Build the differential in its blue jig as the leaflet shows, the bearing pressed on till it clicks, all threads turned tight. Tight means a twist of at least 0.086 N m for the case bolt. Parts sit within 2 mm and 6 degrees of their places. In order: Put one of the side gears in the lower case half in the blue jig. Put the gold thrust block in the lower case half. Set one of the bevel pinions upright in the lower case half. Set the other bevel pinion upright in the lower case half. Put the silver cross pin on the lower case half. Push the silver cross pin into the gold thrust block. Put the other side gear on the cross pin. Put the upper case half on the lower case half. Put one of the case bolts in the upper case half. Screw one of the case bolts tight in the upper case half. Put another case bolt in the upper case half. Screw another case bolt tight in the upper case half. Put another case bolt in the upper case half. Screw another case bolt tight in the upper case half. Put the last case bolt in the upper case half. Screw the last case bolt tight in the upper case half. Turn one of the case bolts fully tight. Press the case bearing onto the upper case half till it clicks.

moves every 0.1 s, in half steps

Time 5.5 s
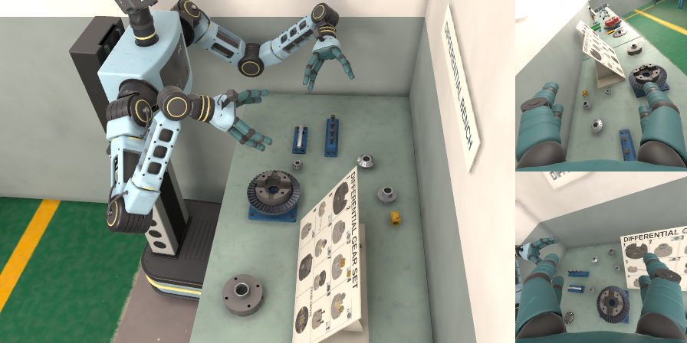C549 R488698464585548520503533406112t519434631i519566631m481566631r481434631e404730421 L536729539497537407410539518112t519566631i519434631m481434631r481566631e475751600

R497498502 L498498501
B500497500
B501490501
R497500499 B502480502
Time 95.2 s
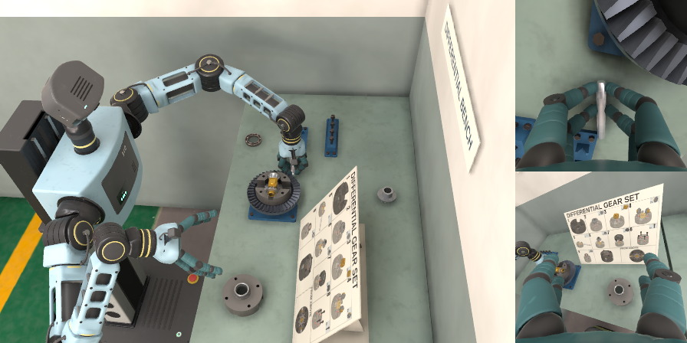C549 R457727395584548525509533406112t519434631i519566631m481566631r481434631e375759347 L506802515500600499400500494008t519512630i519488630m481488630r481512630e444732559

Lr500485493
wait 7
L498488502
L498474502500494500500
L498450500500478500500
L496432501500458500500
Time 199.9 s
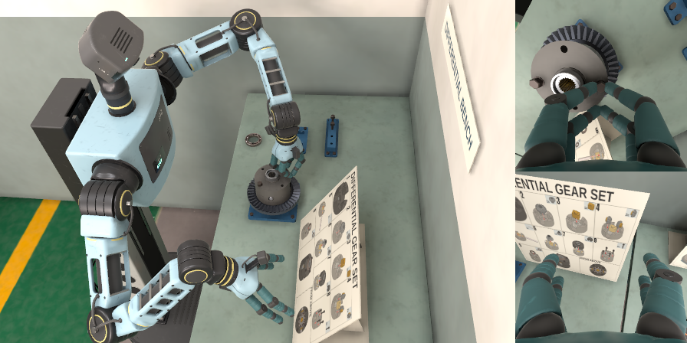C549 R493740374571570509513500401112t518434631i519565631m481565632r481434631e399753363 L502771485500600500585500553007t519511630i519488631m481494628r481504628e478693555

L481500494498614500500t500489496i499519491m500512494r500488494e502504498
L486496500500580500500t500496499i500507498m500504498r500496498
L490494501t500501500i500499500m500499500r500501500
L494494503t500503500i500497500m500497500r500503500
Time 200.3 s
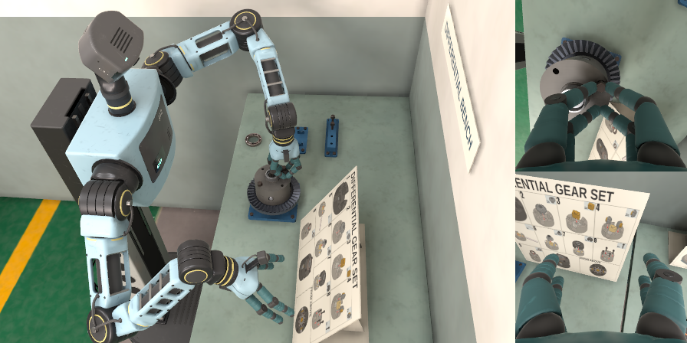C549 R494740374571570509513500401112t518434631i519565631m481565632r481434631e399753363 L500770485500600500599500513010t519513631i519487631m481492629r481506629e478693555

Lt500504499i500496499m500496500r500504500
hold
Li500498500m500497500r500505500
Lt500501500m500496501r500506501
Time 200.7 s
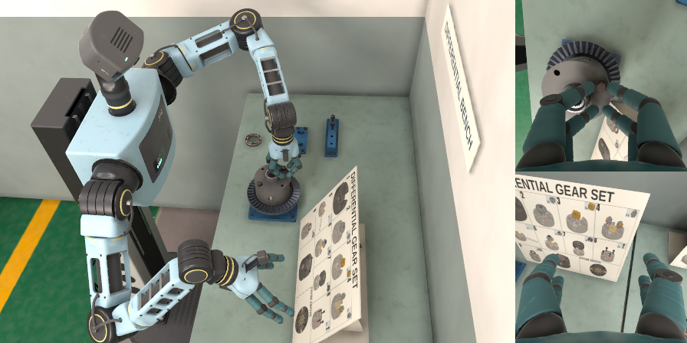C549 R494740374571570509513500401112t518434631i519565631m481565632r481434631e399753363 L500770485500600500599500512016t519516630i519484631m481489629r481510629e478693555

Lt500501501i500499501m500495502r500507502
L498498502t500502501i500498500m500494502r500506502
L498488502m500495502r500505502
L497478504500494500500
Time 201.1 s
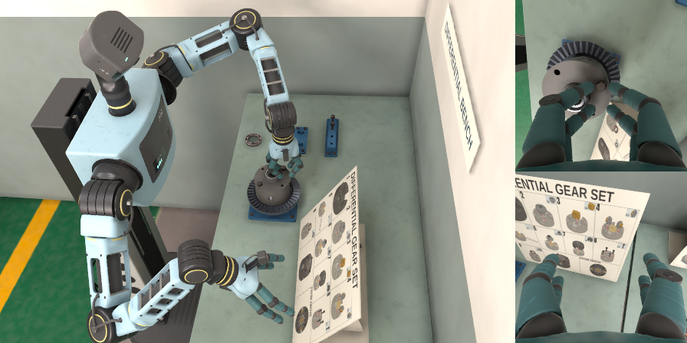C549 R494740374571570509513500401112t518434631i519565631m481565632r481434631e399753363 L500769485500600500599500512020t519518631i519482631m481484630r481517631e477692555

L492476513500470500500m500497501
L485480522500436500500
L480486529500400500500r500501500
L478494529500376500500
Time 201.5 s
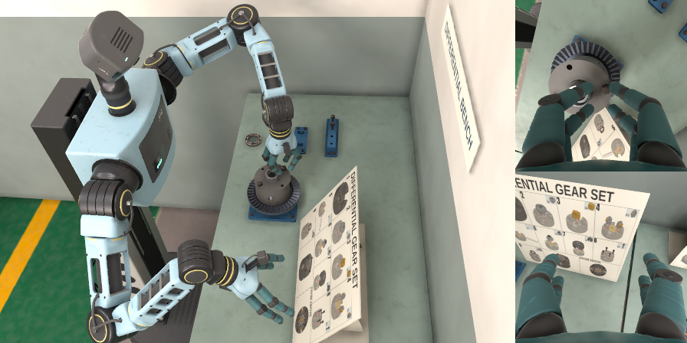C549 R493740374571570509513500401112t518434631i519565631m481565632r481434631e399753363 L498766488500600500589500546020t519518631i519482631m481482631r481518631e476691558

L478500529500374500500e485488524
L481506527500386500500m500501500r500499500e487488520
L486510518500420500500i500501500r500499500
L491516511t500495500i500504500m500505500r500495500
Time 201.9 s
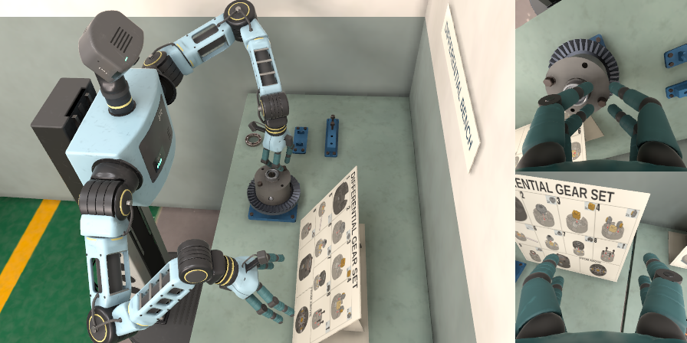C549 R493740374571570509513500401112t518434631i519565631m481565632r481434631e399753363 L495767492500600500550500587020t519518631i519482631m481482631r481518631e474689561

L495516505m500505500r500495500
L496518503t500495500i500504500m500505500r500495500
L498514502t500495500i500504500m500505500r500495500
L498512502500506500500i500504500m500501500
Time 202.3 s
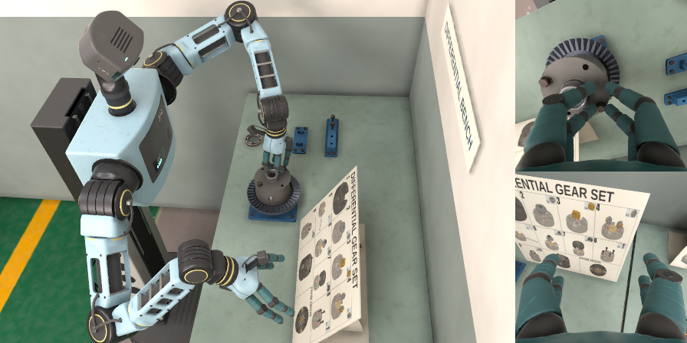C549 R494740374571570509513500401112t518434631i519565631m481565632r481434631e399753363 L495770492500600500546500589009t519512631i519487631m481486632r481513631e474690561

L501508506500532500500t500499500i500501500m500502499r500499499
L506506511500568500500t500498498i500504498m500507497r500494497
L512502515500606500500t500495497i500508496m500512495r500489495
L516500516500634500500t500492496i500512494m500516493r500485493
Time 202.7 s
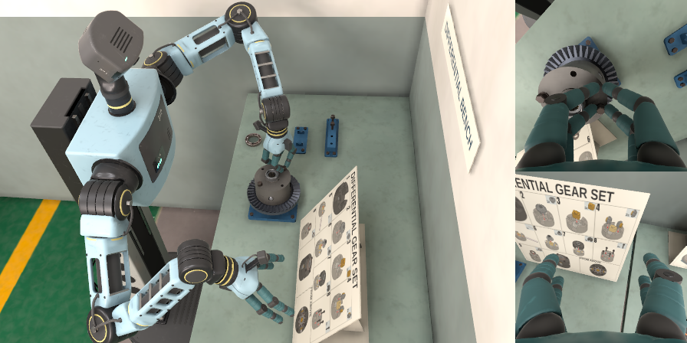C549 R493740374571570509513500401112t518434631i519565631m481565632r481434631e399753363 L496771493500600500576500566000t519508629i519492629m481487631r481512631e474691562

L520500513500650500500i500510496r500485494e501510504
L521500509500658500500t500496499e502508500
L523500503500660500500t500503501i500497501m500506498r500495498e504508497
L522500497500662500500i500496502m500505499r500496499e507508491
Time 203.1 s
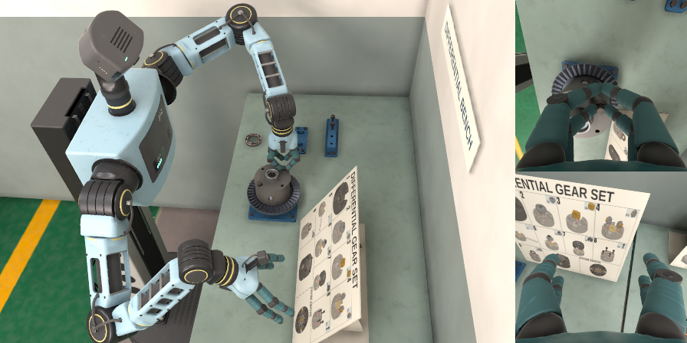C549 R494740374571570509513500401112t518434631i519565631m481565632r481434631e399753363 L500771494499600500599501487000t519507629i519493628m481487631r481512631e474693563

L521500493498662500500t500503501e509512489
L518500487498662500500t500499500i500500501m500508497r500493497e510510485
L516500484498662500500t500496499i500507497m500513495r500487495e512512482
L511500480498662498500t500494497i500509495m500515493r500484493e511508480
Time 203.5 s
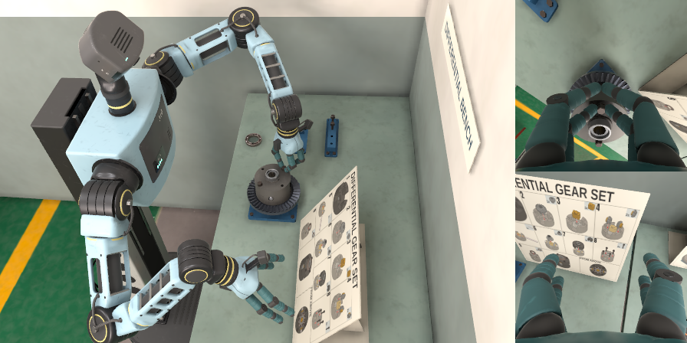C549 R494740374571570509513500401112t518434631i519565631m481565632r481434631e399753363 L503771492499600500553501415000t519507629i519493629m481488631r481513631e475694561

L505500477498662498500t500495498i500508496
L499500476498662498500t500499500i500502499m500510496r500489496
L495500476498662500500t500503501i500496501m500504498r500495498
L489500477498662500500t500503501
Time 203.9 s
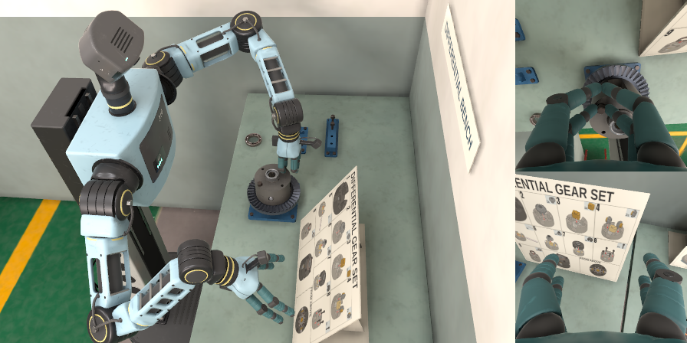C549 R494740374571570509513500401112t518434631i519565631m481565632r481434631e399753363 L504771488499600500468500405000t519508629i519492628m481488631r481513631e477696558

L483500482498662500500i500497501e506504487
L480498485498660498500t500498499i500503499m500510496r500490496
L479498491498646498500t500494498i500509497m500515494r500484494
L479498495500624500500r500485494
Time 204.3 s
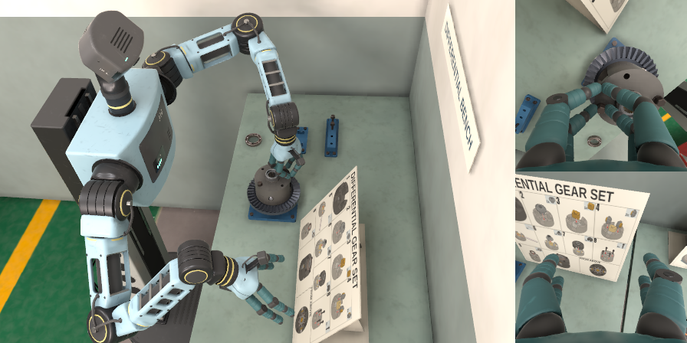C549 R494740374571570509513500401112t518434631i519565631m481565632r481434631e399753363 L501771485500600500408500461000t519507629i519494628m481488631r481512631e478697556

L486496498500584500500t500499499i500503499m500510496r500490496
L490494501t500506501i500494501m500501499r500499498
L494492503500520500500t500510502i500489503m500495500r500505500
Lt500510502i500489503m500495500r500505500
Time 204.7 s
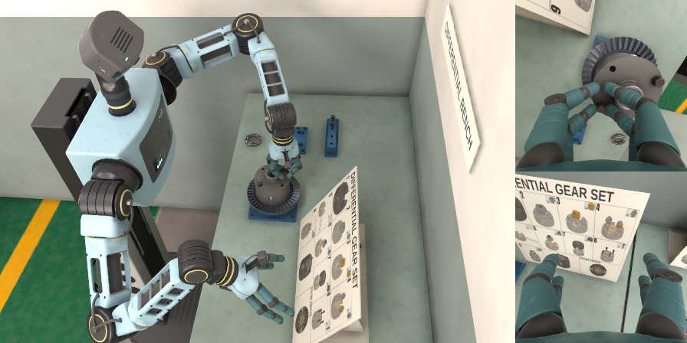C549 R494740374571570509513500401112t518434631i519565631m481565632r481434631e399753363 L500770485500600500401500488009t519513630i519488630m481486631r481515631e478697556

L498496502m500495500r500505500
Lr500503501
Lt500503501m500499500r500501500
hold
Lt500503501
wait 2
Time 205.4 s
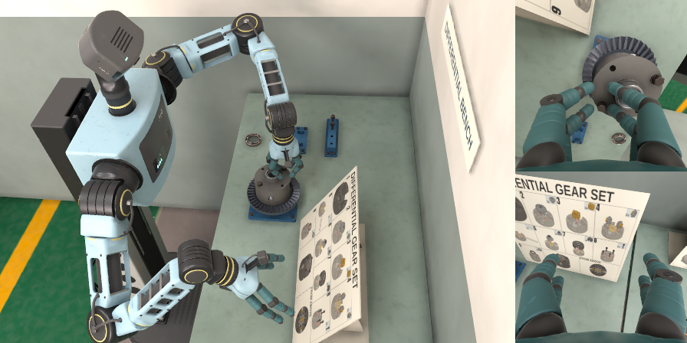C549 R494740374571570509513500401112t518434631i519565631m481565632r481434631e399753363 L500770485500600500401500488017t519516631i519483631m481482631r481518631e478697556

L503496504500468500500t500504501
L507492505500432500500
L513492508500392500500e498490500
L516494512500366498500t500499500e498490500
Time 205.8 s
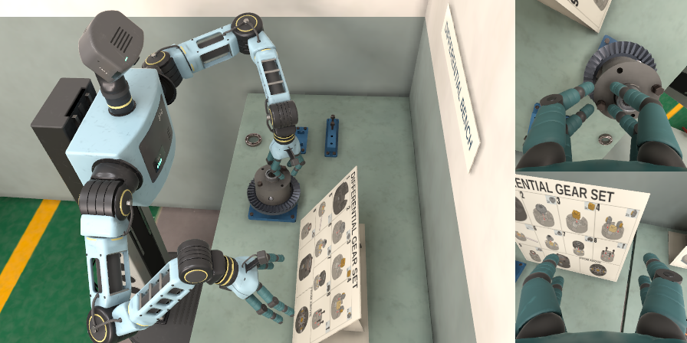C549 R493740374571570509513500401112t518434631i519565631m481565632r481434631e399753363 L501769485499600500408499461021t519520632i519483631m481482631r481518631e478697556

L517496518500350498500e497492504
L515498522500342498500e495494509
L509500525500338500500t500499500e493492511
L504500528500338500500e492490513
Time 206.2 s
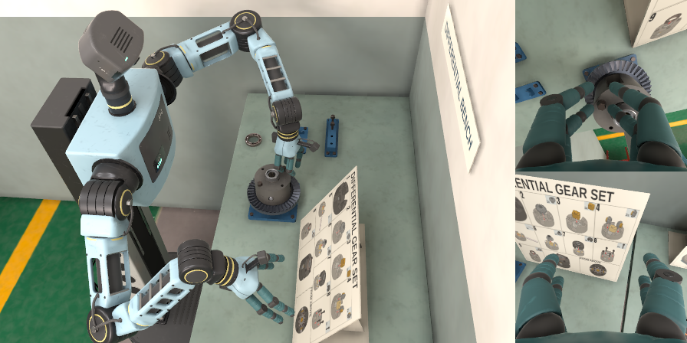C549 R494740374571570509513500401112t518434631i519565631m481565632r481434631e399753363 L503769488500600500467500406019t519518631i519483631m481482631r481518631e477695558

L497498527502338500500
L491498525502338500500
L487498524502338500500
L483498520500338500500
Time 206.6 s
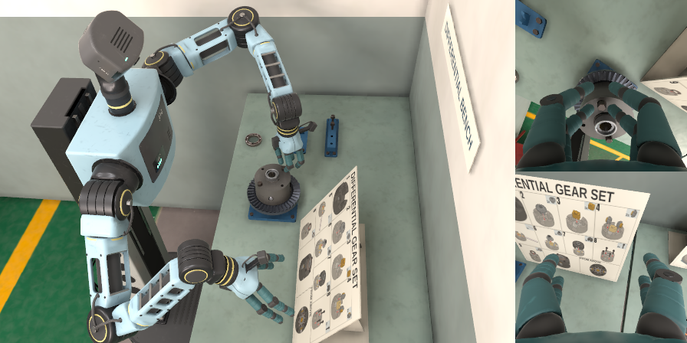C549 R494740374571570509513500401112t518434631i519565631m481565632r481434631e399753363 L503769492500600500552500415019t519518631i519483631m481482631r481518631e475694561

L478500517500338500500e490488513
L476500513500338500500e491486509
L475500507502338500500e494484503
L474498501502340500500e496488503
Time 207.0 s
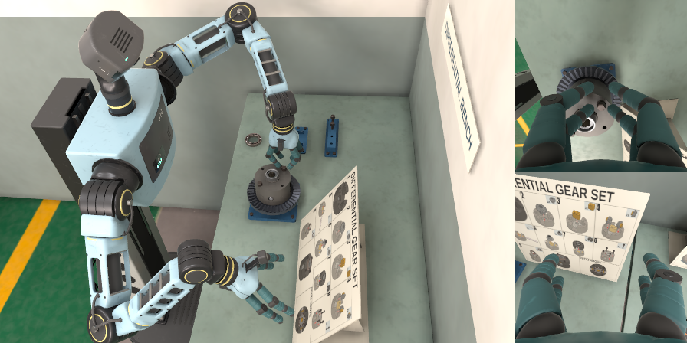C549 R494740374571570509513500401112t518434631i519565631m481565632r481434631e399753363 L500769494500600500599500486019t519518631i519483631m481482631r481518631e473692563

L473498496500340500500e499486494
L475500491500342500500t500494500i500505500m500504500r500496500
L478504489500354502500
L484508488500374502500t500494500i500505500m500504500r500496500
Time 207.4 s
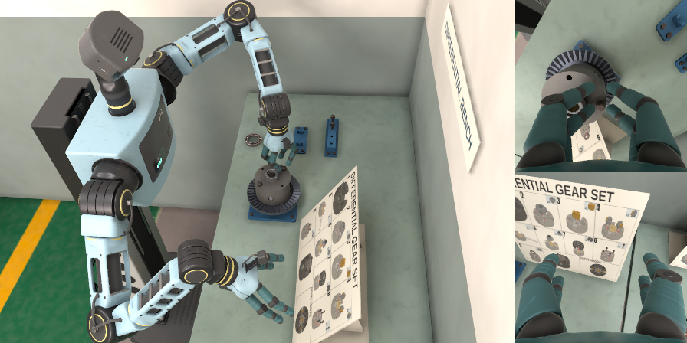C549 R494740374571570509513500401112t518434631i519565631m481565632r481434631e399753363 L496769493500600500575500566012t519514631i519485631m481484631r481515631e473690562

L489510491500414500500t500496499i500505499m500504500r500496500
L494510497500458500500t500498500i500503500m500504500r500496500
L499508504500514500500t500497499i500504499m500504499r500496499
L506504511500562500500t500494497i500508496m500509496r500492496
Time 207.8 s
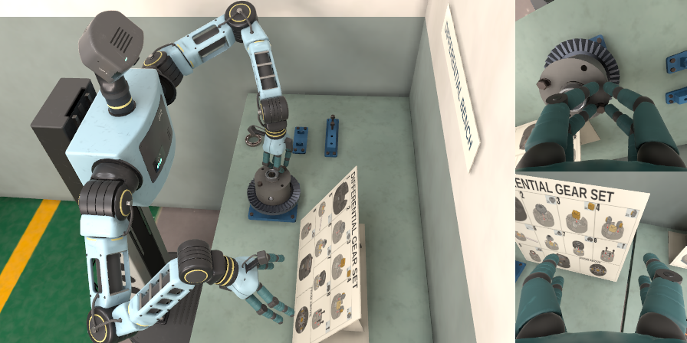C549 R494740374571570509513500401112t518434631i519565631m481565632r481434631e399753363 L495770492500600500550500587004t519510631i519490631m481486631r481513631e474690561

L512502515500604500500t500491496i500512494m500514494r500487494e497506508
L516502516498634500500i500511495m500514494r500487494e497508508
L520500513498650500500t500498499i500505498m500510496r500492497
L521500509500658500500t500502501i500499501m500503499r500498499
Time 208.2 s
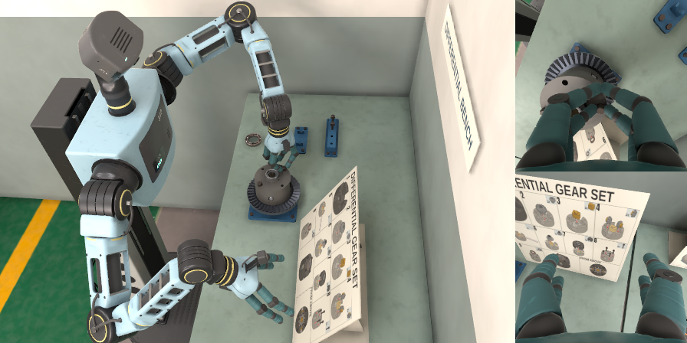C549 R493740374571570509513500401112t518434631i519565631m481565632r481434631e399753363 L497771494499600500592501540000t519506629i519494629m481487631r481512630e473691563

L523500503500660500500
L524500497500662500500
L521500493500662500500t500499499i500502499m500506498r500494498e510508485
L518500487498662498500t500495498i500507497m500511496r500489496e510504483
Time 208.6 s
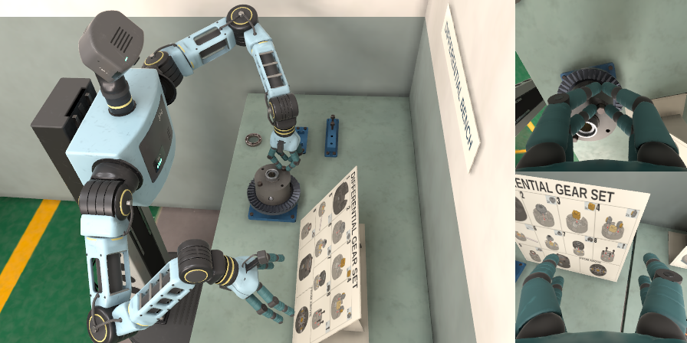C549 R494740374571570509513500401112t518434631i519565631m481565632r481434631e399753363 L501771494499600500589501455000t519508630i519493630m481486631r481513630e475694562

L516500484498662498500t500494497i500509495m500514494r500486494
L511500480498662498500
L505498477500662500500t500501501i500499500m500503499r500496499
L501498476500662500500i500498501m500502499r500497499
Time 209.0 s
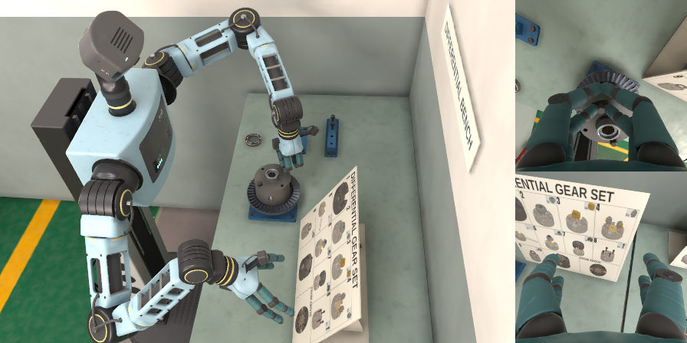C549 R494740374571570509513500401112t518434631i519565631m481565632r481434631e399753363 L504771491499600500522500402000t519507629i519494629m481488630r481513630e476695559

L495500476500662500500
L489500477498662500500t500499499i500502499m500505498r500494498e508506485
L483500482498662500500t500495497i500507496m500511495r500489495e505504491
L480498485498660500500t500494497i500510495m500513494r500486494e505502489
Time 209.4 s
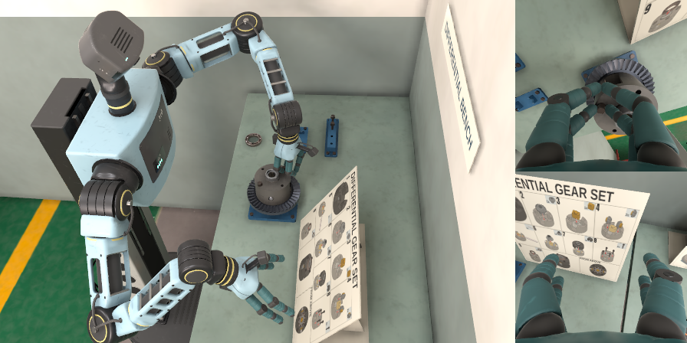C549 R494740374571570509513500401112t518434631i519565631m481565632r481434631e399753363 L503771487499600501439500421000t519507629i519493629m481487630r481513630e478696556

L478498489498646500500i500509496m500513495
L479498495498624500500t500498499i500504498m500508497r500491497
L486494498498584500500t500501500i500500499m500505498r500495498
L492492501t500507502i500493502m500499500r500501500
